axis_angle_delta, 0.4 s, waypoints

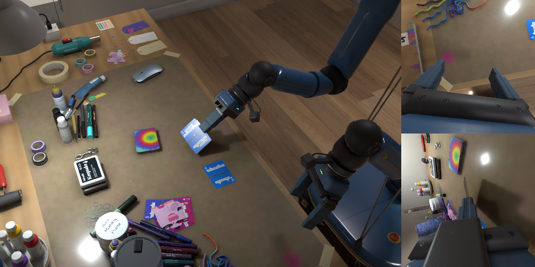R 693 -196 66, 79 -3 -61, -59 -29 -75, 0. L 622 178 99, 50 -4 -86, -34 -93 -15, 94. Camera 1086 613 944, -30 -64 -71, -90 44 -1

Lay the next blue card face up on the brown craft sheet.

right position: -0.5 0.4 -1.8; rotation: 0.84 0.01 -0.55 16.6
left position: 0.0 0.0 0.0
